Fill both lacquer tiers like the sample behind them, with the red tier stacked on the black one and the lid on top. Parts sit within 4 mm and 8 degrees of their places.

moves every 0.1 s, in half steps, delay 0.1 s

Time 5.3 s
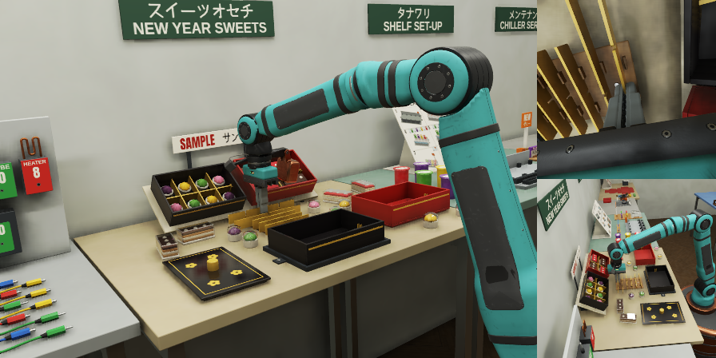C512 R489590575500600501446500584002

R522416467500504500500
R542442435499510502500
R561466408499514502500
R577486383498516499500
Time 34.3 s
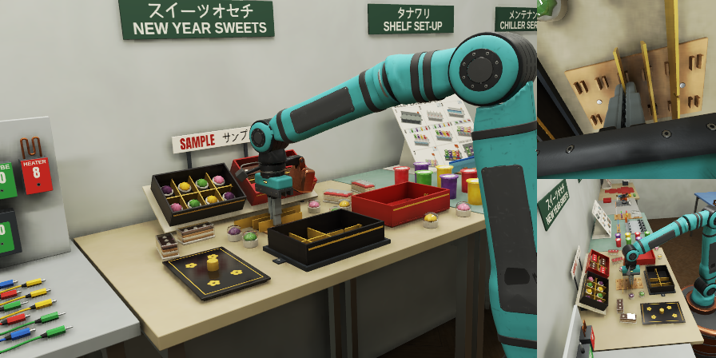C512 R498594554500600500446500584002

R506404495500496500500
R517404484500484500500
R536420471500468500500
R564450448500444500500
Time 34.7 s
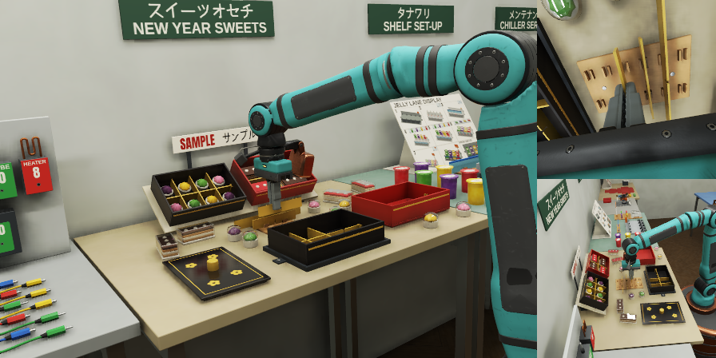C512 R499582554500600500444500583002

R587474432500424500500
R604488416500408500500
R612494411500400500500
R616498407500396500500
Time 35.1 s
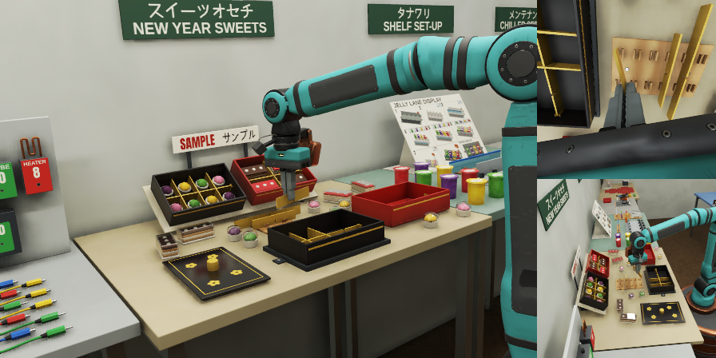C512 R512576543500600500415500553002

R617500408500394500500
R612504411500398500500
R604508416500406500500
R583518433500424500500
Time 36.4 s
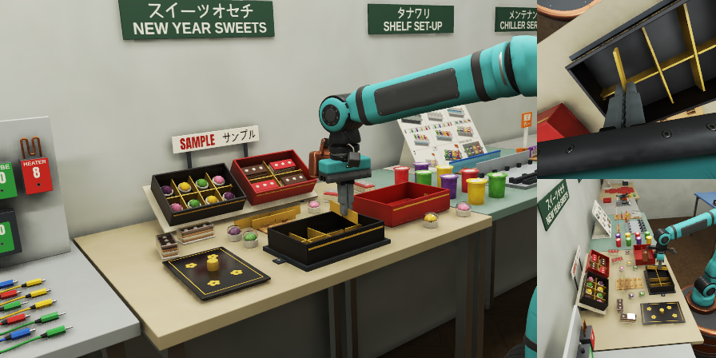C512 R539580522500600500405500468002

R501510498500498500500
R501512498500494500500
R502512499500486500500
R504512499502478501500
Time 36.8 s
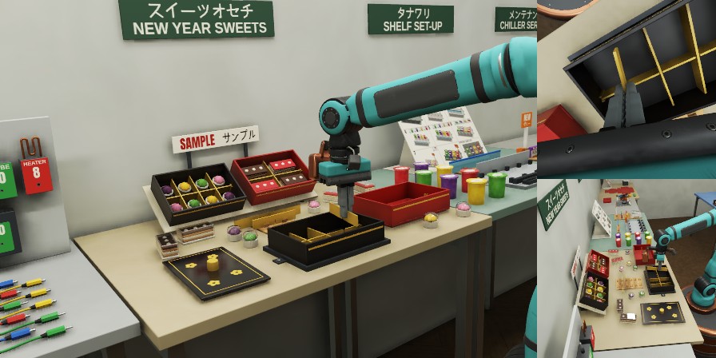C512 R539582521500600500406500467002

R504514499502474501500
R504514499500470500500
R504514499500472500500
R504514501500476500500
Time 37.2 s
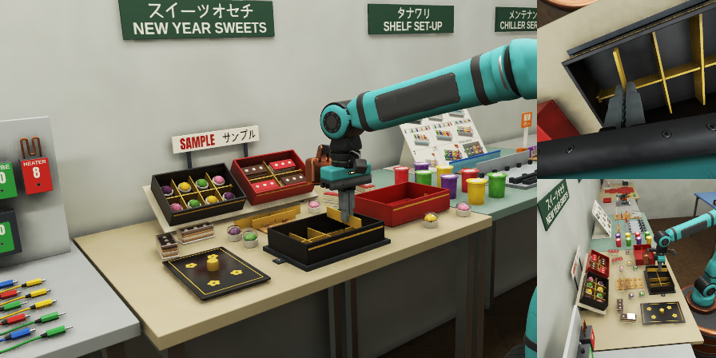C512 R540584522500600500411500454002

R504512501500484500500
R502512499
R501512498
R501514498
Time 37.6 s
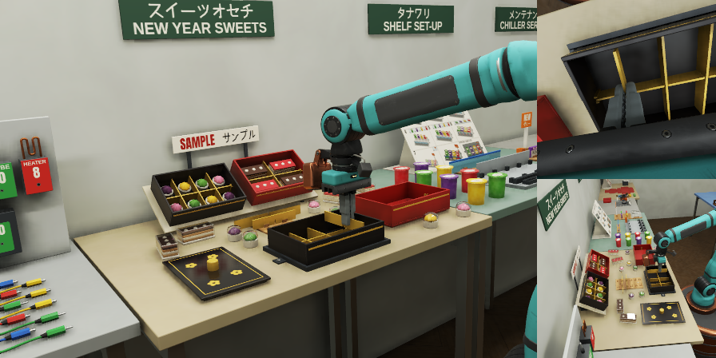C512 R540587522500600500416500446002

R501514498
R501514498
R501514498
R501514498
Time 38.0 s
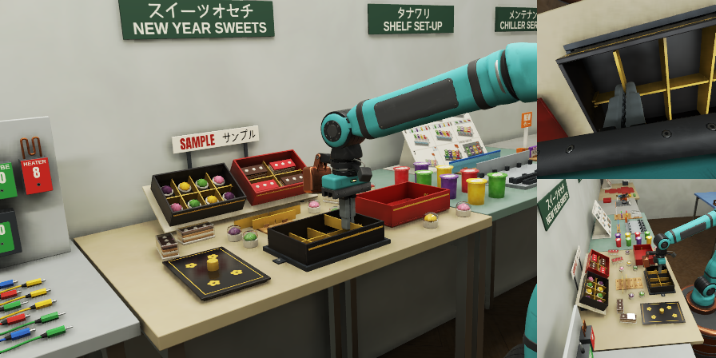C512 R540589522500600500416500446002

R502514499
R502514499
R502514499
R501514498
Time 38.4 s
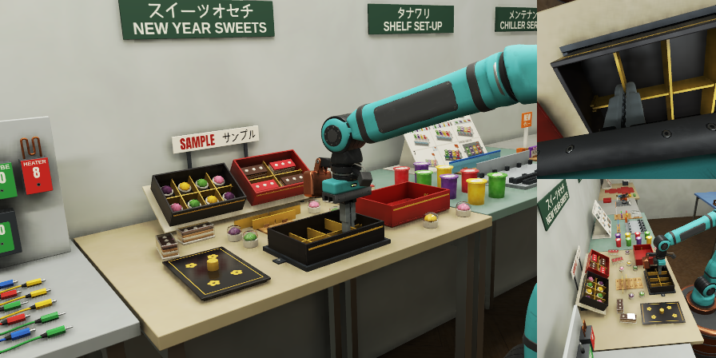C512 R540592522500600500416500446002

R501514498
R501510498
hold
hold
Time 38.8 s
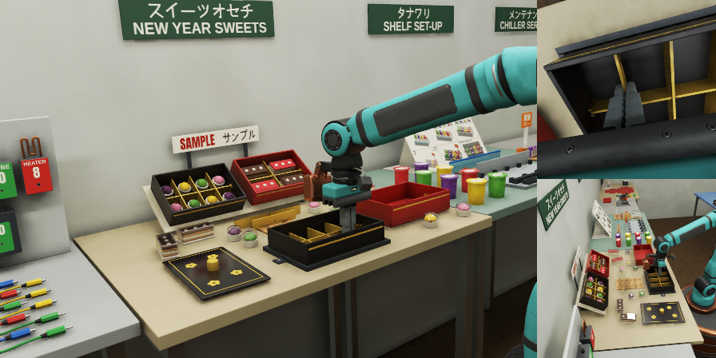C512 R540594522500600500416500446002

hold
R501498498500498500518
hold
hold
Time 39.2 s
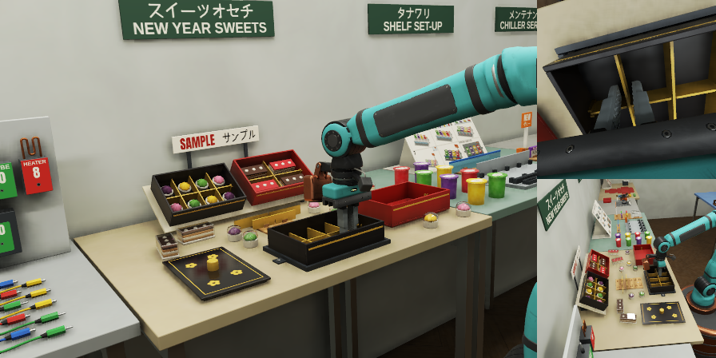C512 R540594522500600500416500445020

hold
R501482498500500500536
R501462498
R502432499
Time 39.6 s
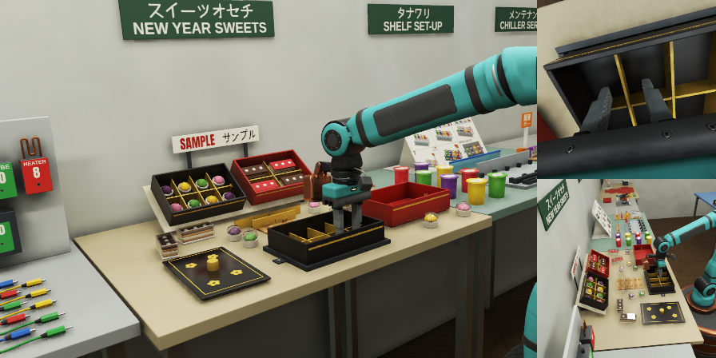C512 R540593522500600500416500445052

R502412501
R500416508500504500500
R496438520500510500500
R489466551500524500500
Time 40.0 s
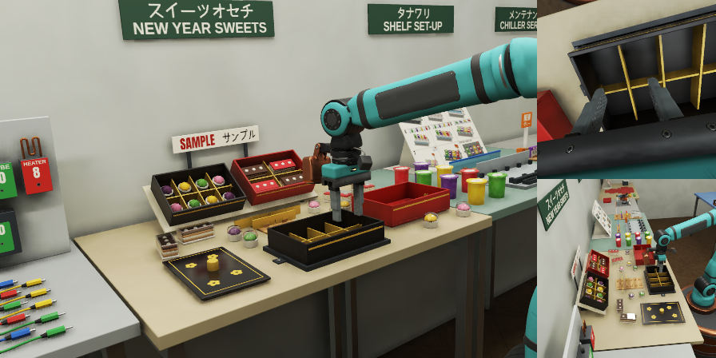C512 R540581522500600500416500446056

R481484584500538500500
R472492621500554500500
R466496647500566500500
R462498662502572501500
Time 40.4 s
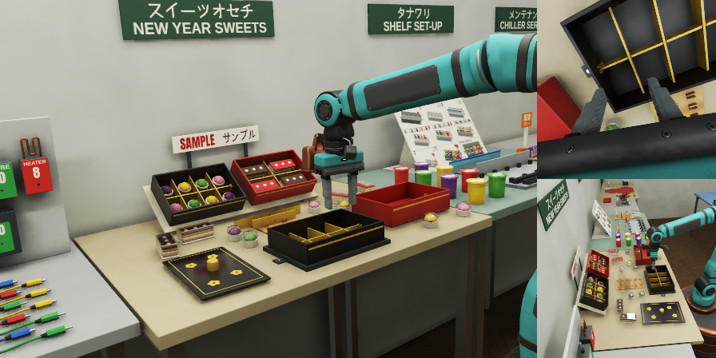C512 R537578536500600499407500464056

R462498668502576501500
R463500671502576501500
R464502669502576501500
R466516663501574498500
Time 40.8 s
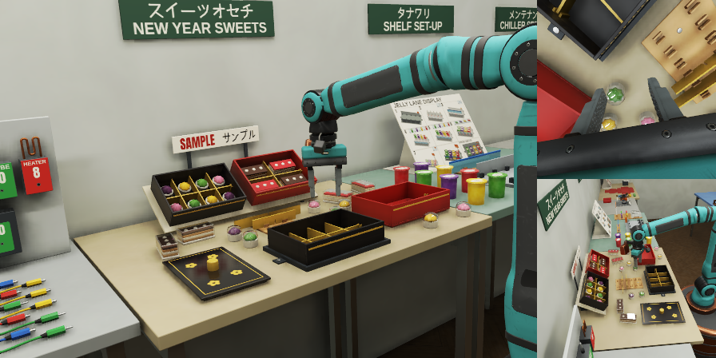C512 R531578562500600500400500505056

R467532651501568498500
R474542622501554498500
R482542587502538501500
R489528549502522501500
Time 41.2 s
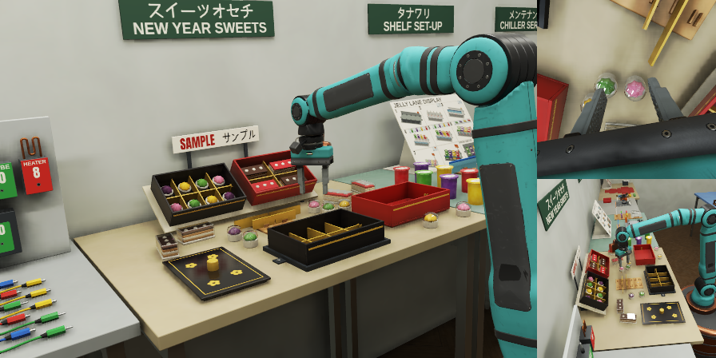C512 R526583585500600499408501539056

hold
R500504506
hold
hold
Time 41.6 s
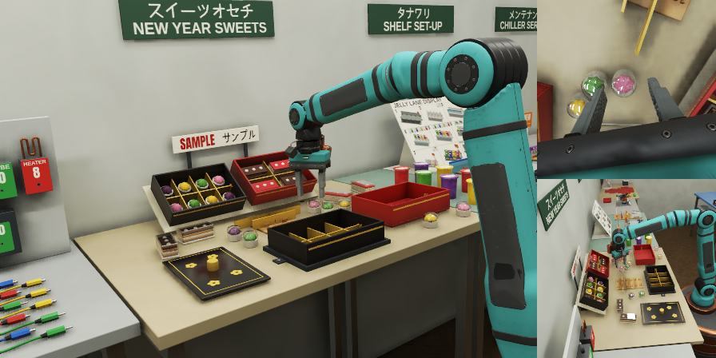C512 R525586589500600500411500545056

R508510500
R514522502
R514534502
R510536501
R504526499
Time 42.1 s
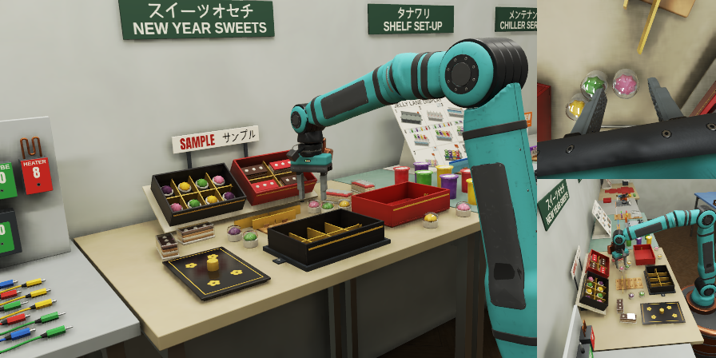C512 R526589590500600500411500545055

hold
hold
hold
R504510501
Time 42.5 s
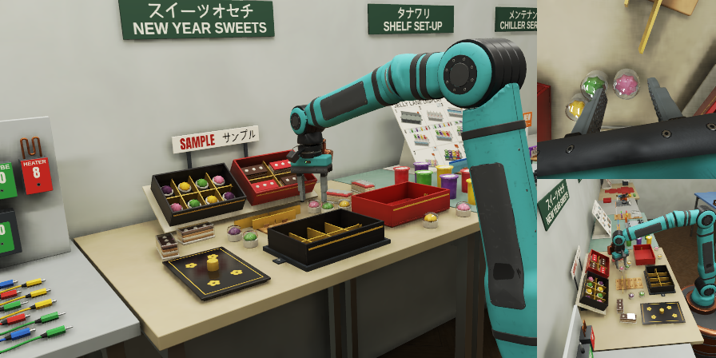C512 R526589590502600499411502545055

R504496501
R504478501503494505500
R502462499503486505500
R501460496503468503500
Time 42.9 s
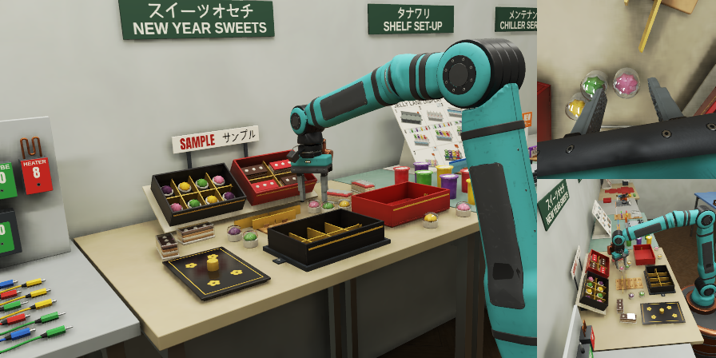C512 R527589590501600499411502545056

R501470496501450502500
R501488498501430502500
R502494499499418502500
R502496499500414500500
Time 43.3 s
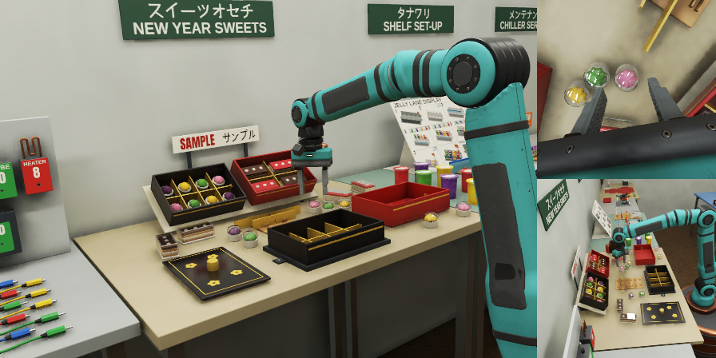C512 R527585590500600500403500524056

R502498499500420500500
R501504498500436500500
R501510498500454500500
R502508499500474500500
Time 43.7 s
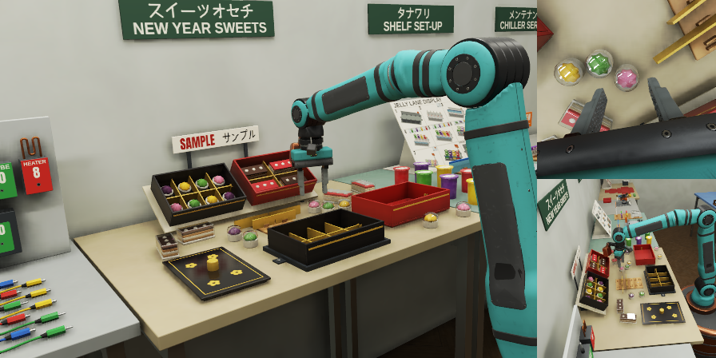C512 R527585590500600500402500480056

R502504499
R502500499
hold
hold
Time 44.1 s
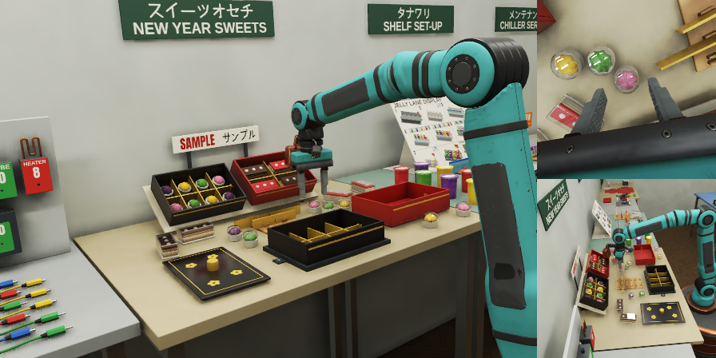C512 R527586590500600500405500469056

R501510498
R501522498
R502534499
R502536499
R502526499
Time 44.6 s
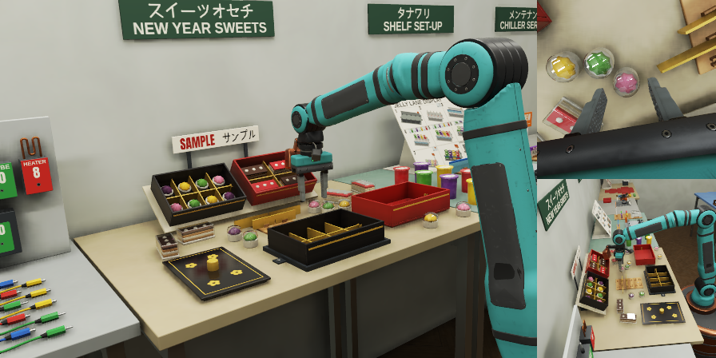C512 R526589590500600500405500469056

hold
hold
hold
hold
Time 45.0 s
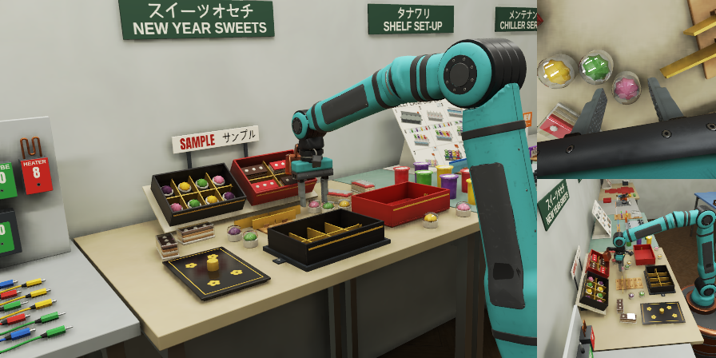C512 R527593590500600500405500469056

R502498499501500502478
hold
hold
R501496498500500500500
hold
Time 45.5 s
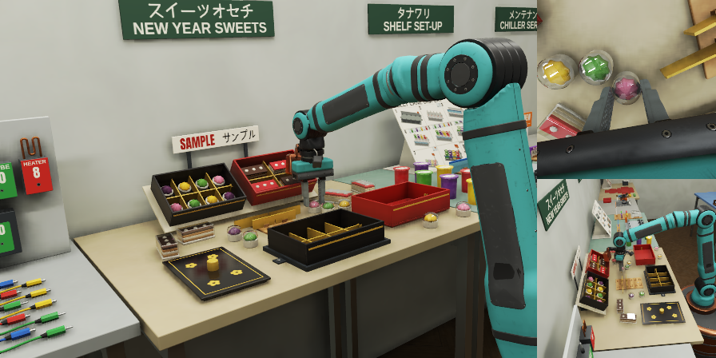C512 R527593590499600500405500469036

R501498498500500500497
R502498499
hold
hold
hold
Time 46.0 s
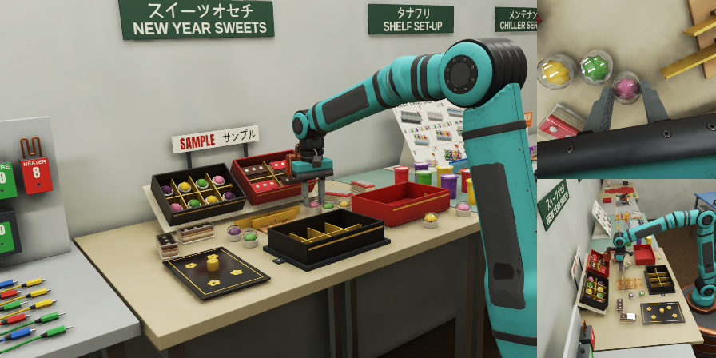C512 R527593590500600500405500469036

R502480499
R502460499
R502428494
R500406487500504500500
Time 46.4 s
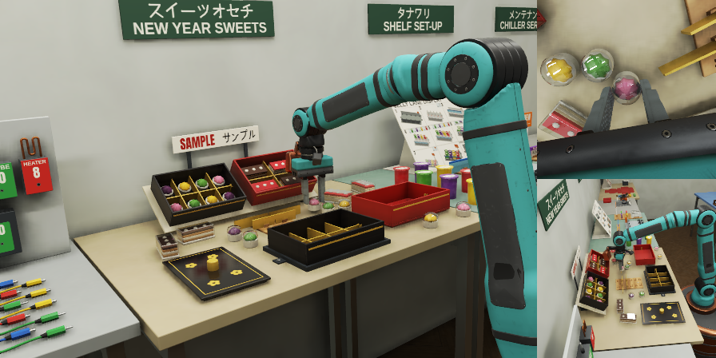C512 R527590590500600500405500469036

R496400463500514500500
R493410433500528500500
R488438394500544500500
R483464361500556500500
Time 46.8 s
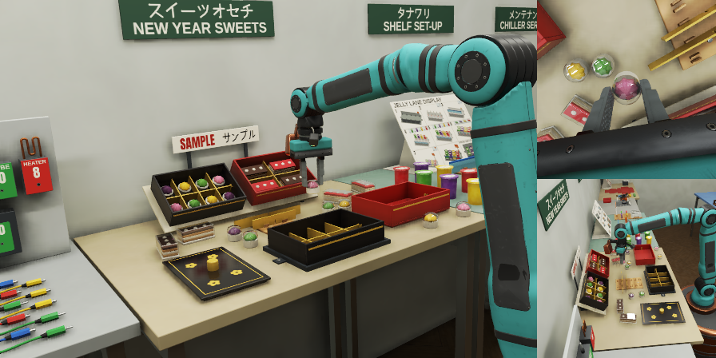C512 R525575582500600500402500481036

R481484340500564500500
R480494331500568500500
R481498327500570500500
R479498327498572501500
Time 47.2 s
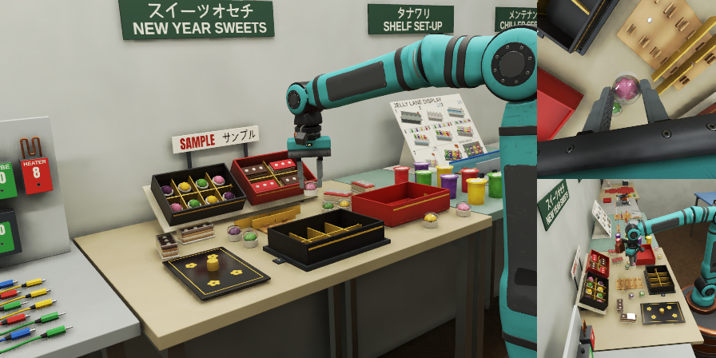C512 R522573560500600501401500512036

R479498327498572501500
R479498327498572501500
R479500327498570499500
R479500327500570500500
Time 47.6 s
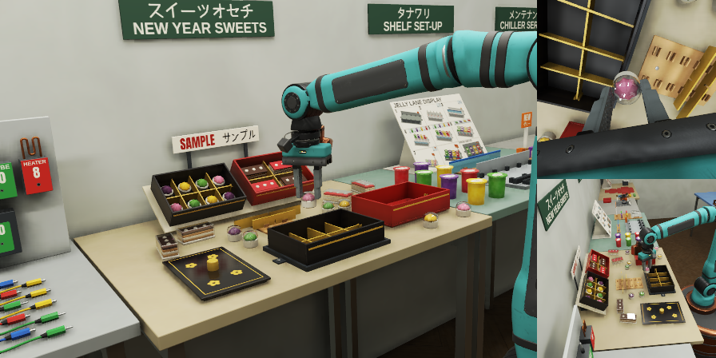C512 R518573530500600501415499553036

R479504333500568500500
R481510346499562502500
R485520376498550501500
R489526411498536501500
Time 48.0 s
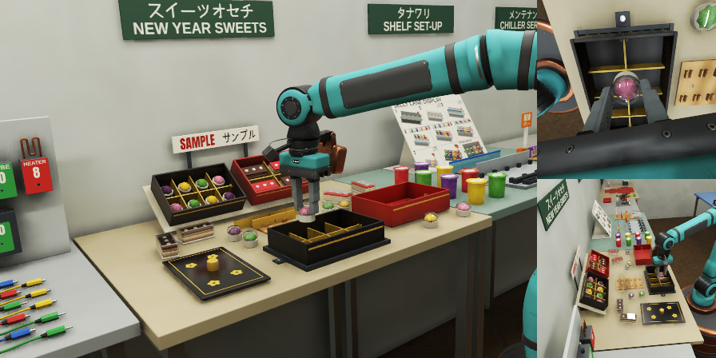C512 R515574508500600501435499576036

R493522448
R497514474
hold
hold
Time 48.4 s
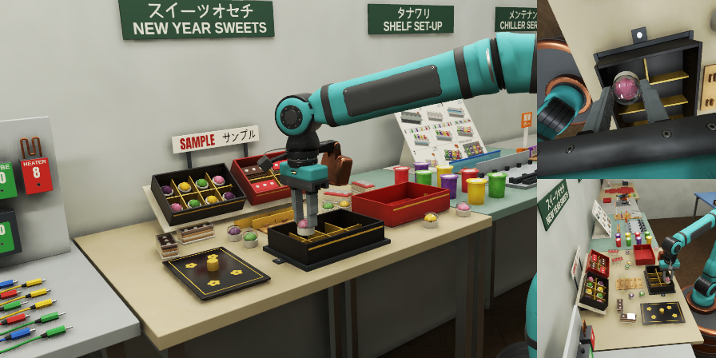C512 R514578499500600501445499584036

hold
R501510498
R501524498
R501550498500502500500
R502566499
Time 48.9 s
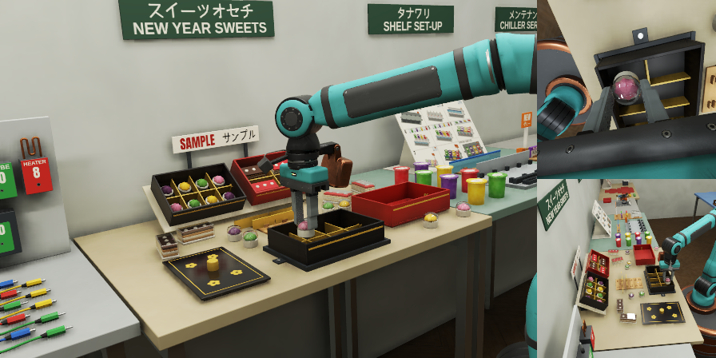C512 R514579499500600500445500584036

R502568499
R502556499
R502534499
hold
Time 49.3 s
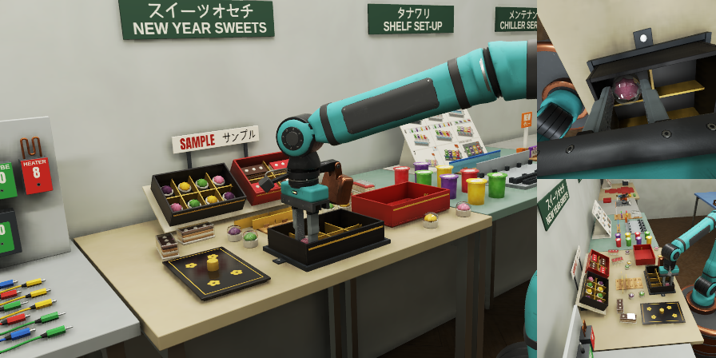C512 R514589499500600500446500584036

hold
hold
hold
R501498498500500500505
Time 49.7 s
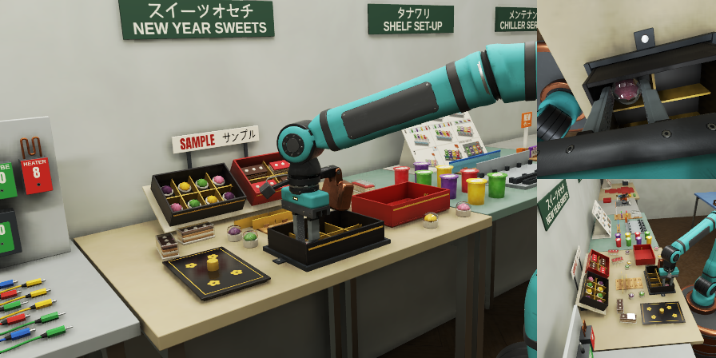C512 R514591499500600500446500584036

hold
hold
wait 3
R502482499
R502464499
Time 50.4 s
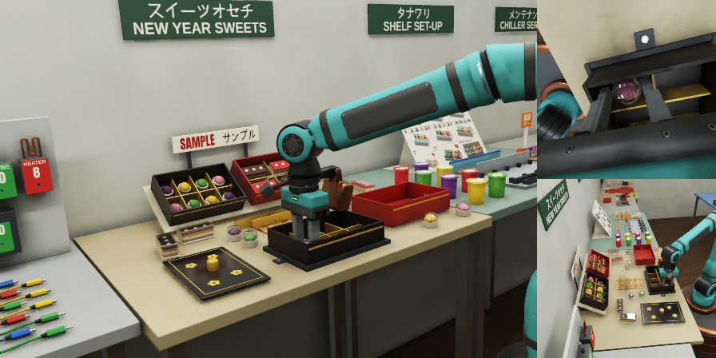C512 R514591499500600500446500584041

R502438501
R499424502
R486432512500504500500
R469452528500510500500
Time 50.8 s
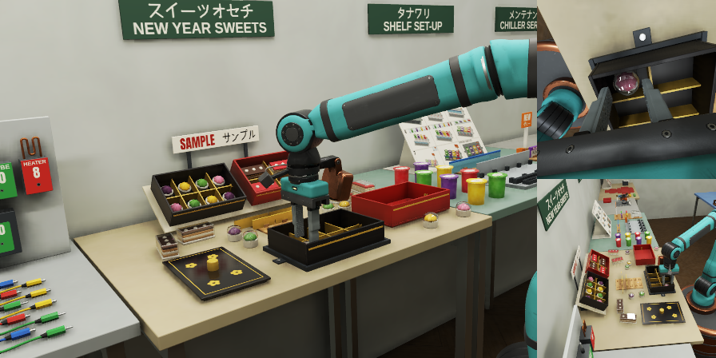C512 R514584499500600500446500584041

R440476555500522500500
R413490580500530500500
R393496598500538500500
R382498609500540500500
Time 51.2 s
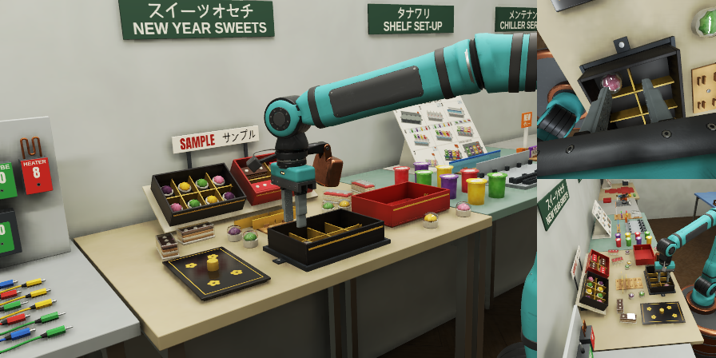C512 R507578506500600500454500589041

R379498612500542500500
R378502614502542501500
R382516609501542502500
R392532601501538502500
